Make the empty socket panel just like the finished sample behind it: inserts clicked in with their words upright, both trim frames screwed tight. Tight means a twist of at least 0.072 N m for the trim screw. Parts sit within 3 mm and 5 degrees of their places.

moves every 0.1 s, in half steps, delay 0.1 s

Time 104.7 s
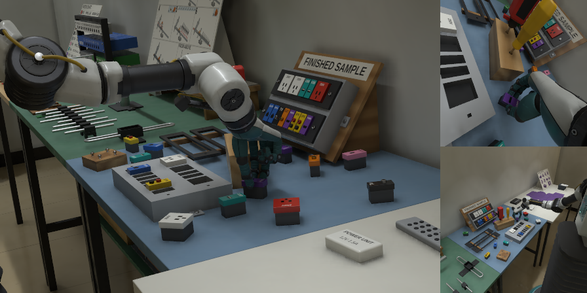C515 R509605588500600500548500587018t515530624i524563626m506563625r490540563l479539557e423539548

R496476500r500500497l501501498
R496456500500498500500r500500497l500500498
R481428504502490499500r500500497l500500498
R454410509500478500500
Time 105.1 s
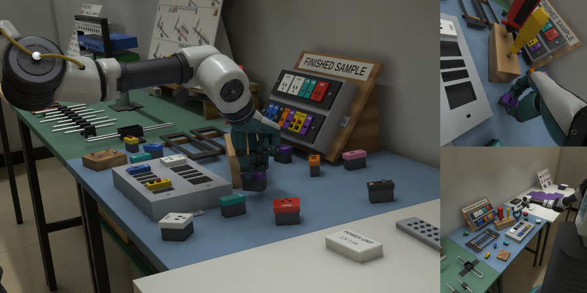C515 R508598589500600500546500589017t515530624i523562625m506562625r491540560l479540554e423538543

R414426517500458500500i499491497r500501497l500501498
R382456525501442502500
R360482531501430502500
R355494531501426502500r499501499l500501499
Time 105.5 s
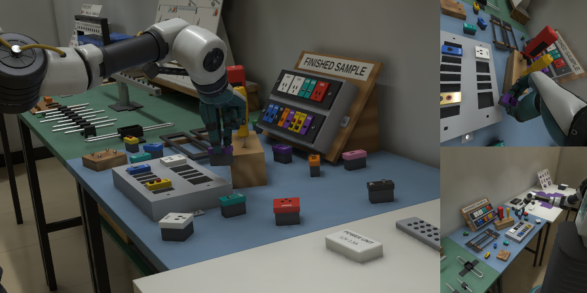C515 R487588593501600500512500599017t515530624i524562625m506562625r491541557l479541552e418535528

R360506531501428502500
R369514530499432503500
R400524523499448503500t501516495r500501499l500501499
R435528516501466502500
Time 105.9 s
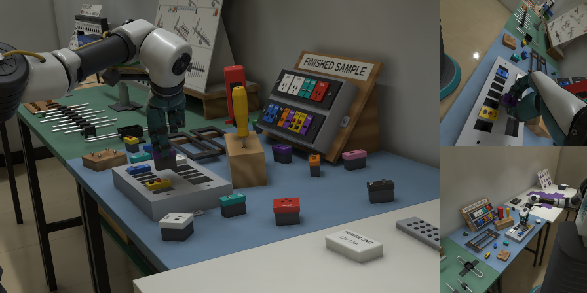C515 R462591599501600500467501594017t515530624i524562625m506562625r490542557l478542551e412539526

R467522508501484502500
hold
hold
hold
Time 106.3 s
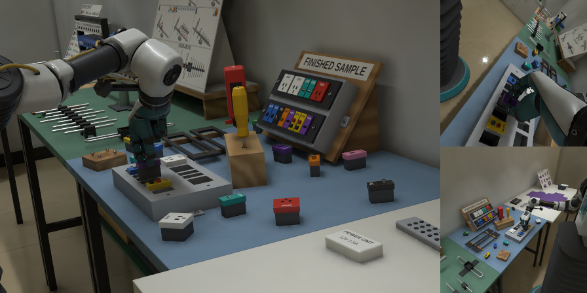C515 R458594599500600500461500592017t515530624i524562625m506562625r490542556l478542551e410542527

hold
hold
hold
R499498503
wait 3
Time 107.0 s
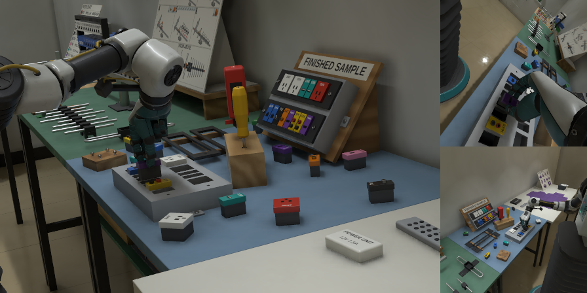C515 R458594600500600500461500592017t515530624i524562625m506562625r490542556l478542551e410542528

R498502501
R498506501503500501500
R498508501
R498510501
R498522501
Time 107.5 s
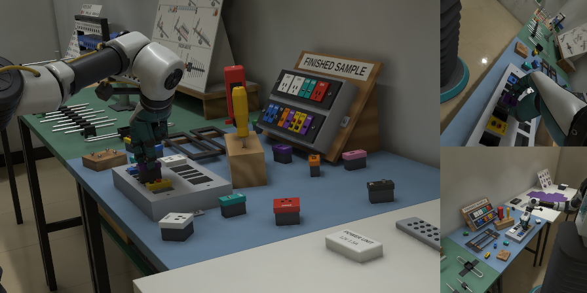C515 R458595599499600501461498592017t515530624i524562625m506562625r490542556l478542551e409542528

R498534501
R498526501
hold
hold
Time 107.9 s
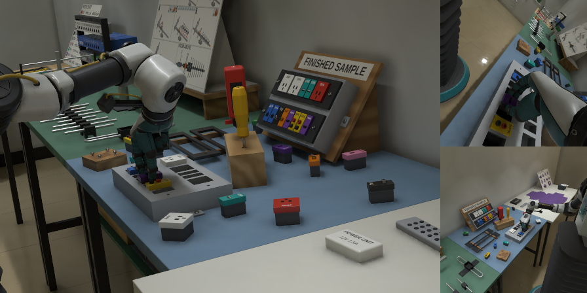C515 R458601599499600501461498592017t515530624i524562625m506562625r490542556l478542551e407545531

hold
R498498501t500508498i500496499m500496498
Rt501500500i500499500m500499500
Rt500498500i500502500m500502500
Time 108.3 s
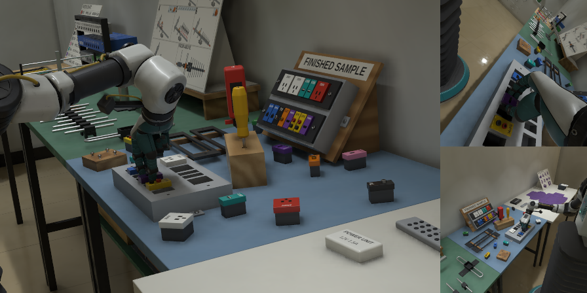C515 R458601599500600502461498592018t515530624i524562625m506563625r490542556l478542551e407545531

R498490501t500496500i500504500m500504500
R498476501t500494500i500508500m500508500r500499502l500499501
R498466504m500506500r500497503l501498505
R494474513t500498500i500504500r500499506l500499503
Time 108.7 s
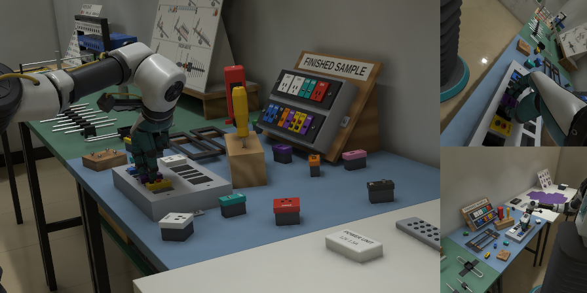C515 R458599600500600502461498592027t515525624i524567626m506567625r490542556l478542551e408544530

R492488521497500499500r500499504l501498505
R489498528r500500503l500500503
R489502528497500499500r500500502
R491508517r500500502l500500502
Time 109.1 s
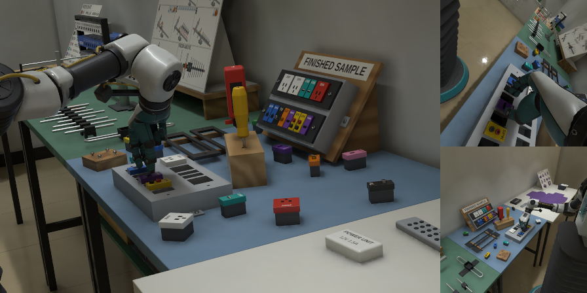C515 R456597604500600500461500592033t515523624i524571626m506571625r490540562l478540557e407547533

R495516508r500500502
R498524501r500500502
R498526501r500500502
R497528499l501499501
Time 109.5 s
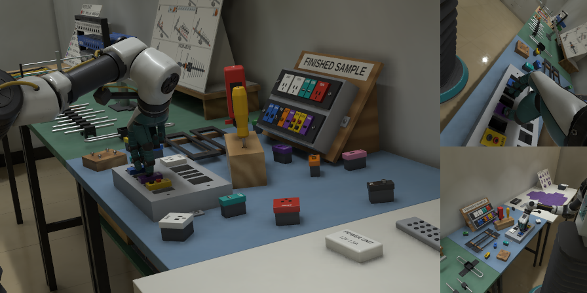C515 R456598605501600500461501592033t516523624i524571626m506571625r490540565l478540559e406548536

hold
Rt499501501
hold
hold
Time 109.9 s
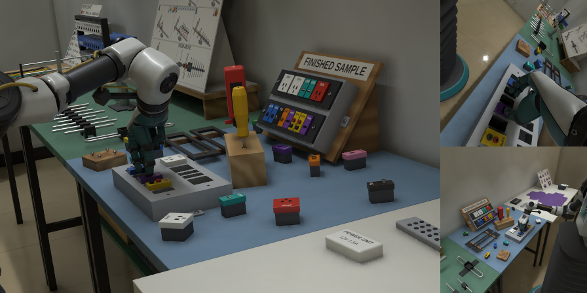C515 R456599605502600498461502592033t516523623i524571626m506571625r490540566l479539560e406549537

R496498500t498499502
R495472503
R495454519504498502500t499498501
R492448540503496501500
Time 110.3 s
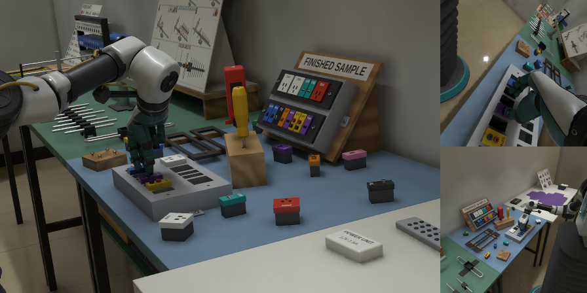C515 R456596605500600499461501592033t514522625i524571626m506571625r490540566l479539560e407547535

R481456577503492501500t501500499
R476466611500490500500
R474480635500488500500
R474490642500486500500
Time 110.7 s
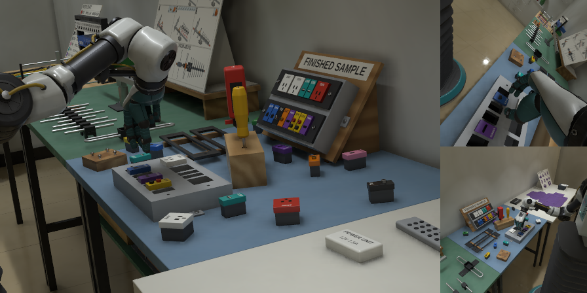C515 R452588622500600500456500590033t515522624i524571626m506571625r490540566l479539560e405554558

R472500643500486500500
R475510632499488498500
R477534605499490498500
R482556571499492498500
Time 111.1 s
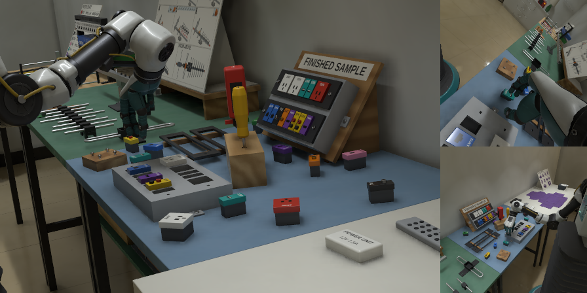C515 R448589647499600500448500586033t515522624i524571626m506571625r490540566l479539560e400554583

R490558534
R496542512
R498522501
R497506499502500499500
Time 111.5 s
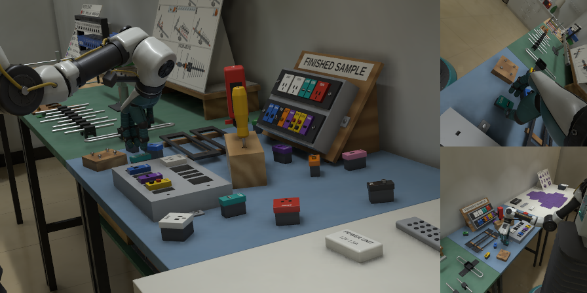C515 R446600657500600499445501584033t515522624i524571626m506571625r490540566l479539560e399551593

hold
hold
hold
hold
R498496497
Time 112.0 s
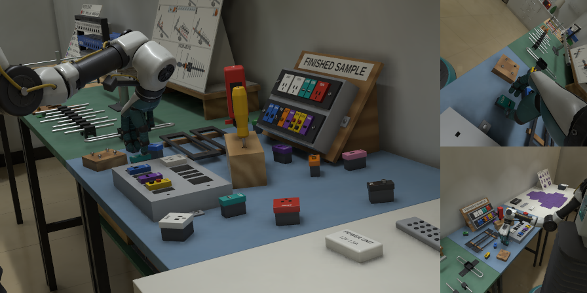C515 R446601657500600500445500584033t515522624i524571626m506571625r490540566l479539560e398551593

hold
hold
hold
R498504501
R498514501500502500500
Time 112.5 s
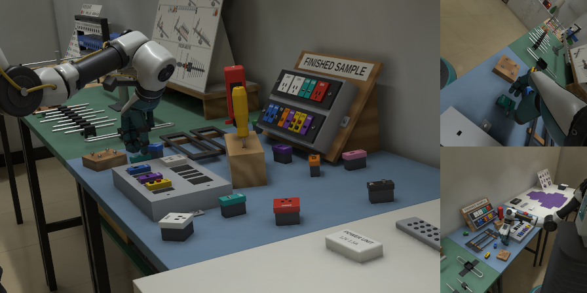C515 R446601656500600500445500584033t515522624i524571626m506571625r490540566l479539560e398551592

R497518499
R497516499
R497510499502500499500
hold
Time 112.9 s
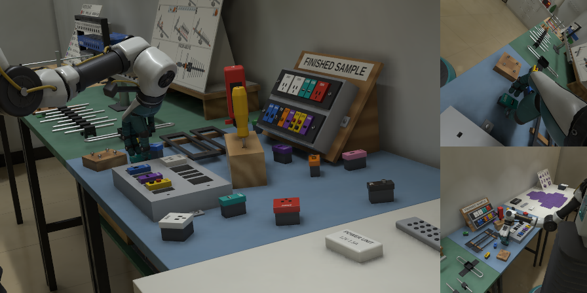C515 R446604656500600500446500584033t515522624i524571626m506571625r490540566l479539560e398551592

hold
hold
hold
R498496501t500506500i500493500m500494500
Rt500502500i500497500m500499500
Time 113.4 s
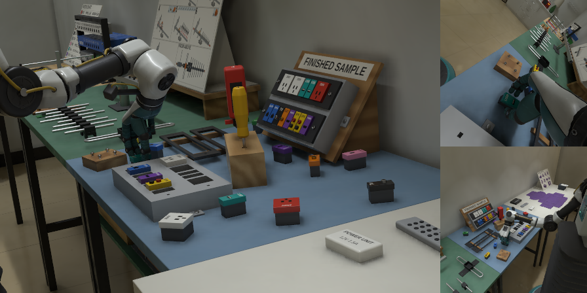C515 R446605656500600500446500584031t515524624i524569626m506569625r490540566l479539560e398552592

Rt500507499i499496499m500497499r500500499l500500499
Rt500504500i500494500m500495500r500501500l500501500
Ri500495500m500495500r500500501
Rt500503500i500496500m500496500r500500501l500500501
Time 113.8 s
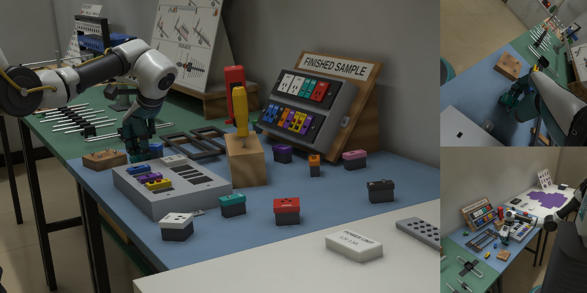C515 R446605656500600500446500584020t515528624i524563626m506564625r490540566l479540559e398552592

Rt500502499m500499499
Rt501509498i499496499m500497499r500500498l500500498
Rt501515496i499493498m500494498r500500497
Rt501517495i499491497m500493497r500500497l501500497
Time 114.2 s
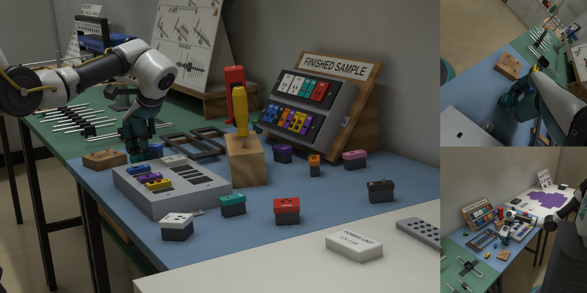C515 R446605656500600500446500584018t515530624i524563626m506563625r490540565l479539558e398552592

R496494500t501517495i499490497m500492497r500500497l501501497
R496478500r500500497
R497458499500502500500r500500497l500500498
R501430495500510500500t502517495r500500497l500500498
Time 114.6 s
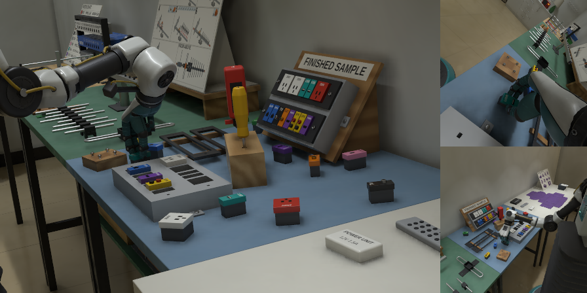C515 R446601657500600500446500584017t515530624i524562625m507563625r490540561l479540555e398552592

R506414487500522500500
R513428478500542500500m499492497r500501497l500501498
R516456469500560500500
R519482463498572501500
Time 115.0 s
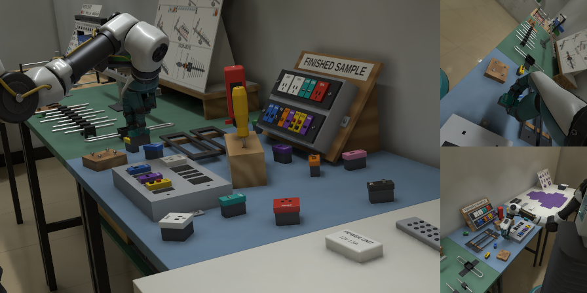C515 R449588652500600500471500596017t515530624i524562625m506563625r491541558l479541553e396555585

R519492463500574500500r499501499l500501498
R519496463500576500500
R521498462499574498500
R522498463499574498500t503517495r500501499
